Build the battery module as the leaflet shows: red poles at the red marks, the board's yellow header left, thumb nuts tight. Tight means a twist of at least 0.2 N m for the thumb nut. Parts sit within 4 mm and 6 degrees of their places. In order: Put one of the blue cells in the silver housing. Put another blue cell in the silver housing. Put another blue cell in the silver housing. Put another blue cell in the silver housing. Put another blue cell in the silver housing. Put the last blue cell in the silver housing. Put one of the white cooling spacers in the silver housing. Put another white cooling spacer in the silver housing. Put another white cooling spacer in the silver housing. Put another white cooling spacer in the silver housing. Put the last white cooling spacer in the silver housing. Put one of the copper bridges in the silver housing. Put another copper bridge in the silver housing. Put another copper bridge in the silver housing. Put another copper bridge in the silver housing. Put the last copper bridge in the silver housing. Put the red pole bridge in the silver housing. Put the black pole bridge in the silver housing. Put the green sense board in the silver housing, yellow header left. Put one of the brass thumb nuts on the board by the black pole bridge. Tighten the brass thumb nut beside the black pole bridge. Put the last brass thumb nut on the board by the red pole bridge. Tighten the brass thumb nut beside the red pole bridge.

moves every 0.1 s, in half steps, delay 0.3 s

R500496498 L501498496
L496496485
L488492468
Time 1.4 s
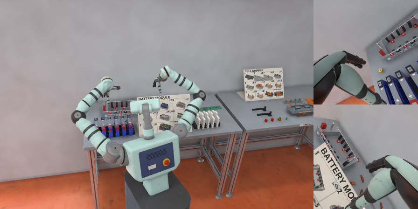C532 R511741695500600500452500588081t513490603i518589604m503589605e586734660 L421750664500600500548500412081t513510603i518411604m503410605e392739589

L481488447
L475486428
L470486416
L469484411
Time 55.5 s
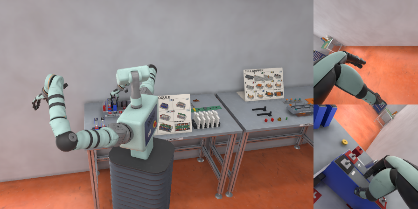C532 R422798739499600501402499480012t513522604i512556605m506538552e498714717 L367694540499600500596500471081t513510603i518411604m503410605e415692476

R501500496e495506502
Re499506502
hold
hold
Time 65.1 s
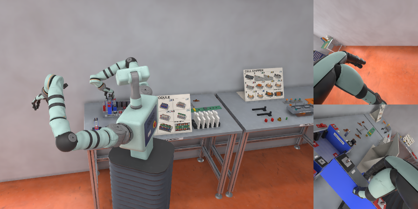C532 R423769705500600499598500521012t516522605i513555605m506537553e467697709 L367694540500600500596500471081t513510603i518411604m503410605e415692476

R529490600504500500500
R526504593e508520512
R523520581e500528513
R516538555
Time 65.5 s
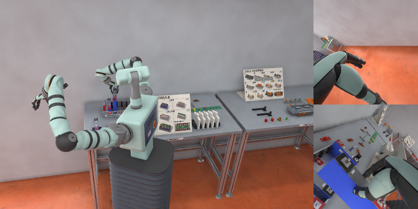C532 R429768727500600499598501520012t515522605i515555606m506538553e473697710 L367694540499600500596501471081t513510603i518411604m503410605e415692476

R509548527502500501500
R504544508
R503534499
R501524496
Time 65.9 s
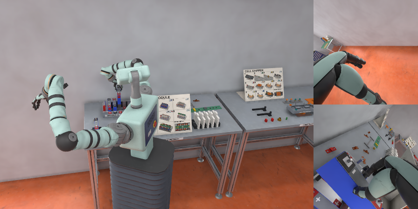C532 R433775743500600499598500519012t516522605i515555606m506538553e472704713 L367694540499600500596501471081t513510603i518411604m503410605e415692476

R501516496
R503504497
hold
hold
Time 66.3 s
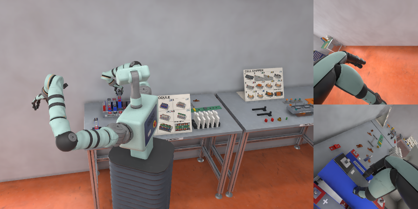C532 R433785743500600499598500519012t515522605i515555606m506538553e470707713 L367694540499600500596500471081t513510603i518411604m503410605e415692476

R501490496
hold
hold
R502490494
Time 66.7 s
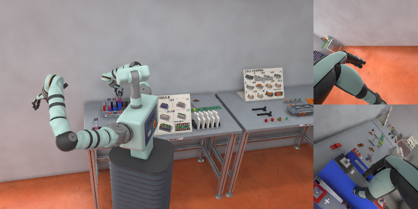C532 R433786744500600500598500519012t515522605i515555606m506538553e470708713 L367694540499600500596500471081t513510603i518411604m503410605e415692476

R503488492
R502488494
hold
hold
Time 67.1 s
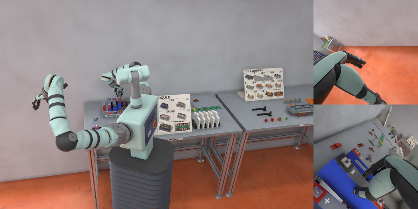C532 R433786743500600500598500519012t515522605i515555606m506538553e471707713 L367694540499600500596500471081t513510603i518411604m503410605e415692476

R501494492502496501500t500520493
R502498488501494498500
R503500491501496498500
R503502492
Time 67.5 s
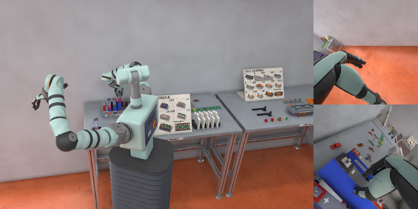C532 R433785743500600500598500520012t515522605i515555606m506538553e471707713 L367694540499600500596500471081t513510603i518411604m503410605e415692476

R503500492
R503498492
R503494491
R504494489
